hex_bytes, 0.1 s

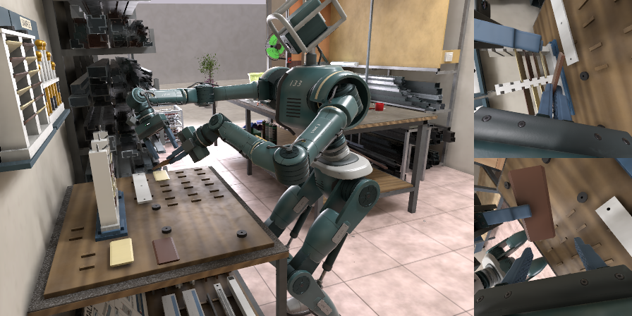R -264 331 1173, 45 86 -25, -86 49 12, 75. L -228 339 1093, -82 56 16, 50 82 -28, 4. Base. Camera 532, -1 30 95, 100 3 0

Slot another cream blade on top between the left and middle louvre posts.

6DC8AF83075979374152974B75B85B7E474F73CFFE800800800
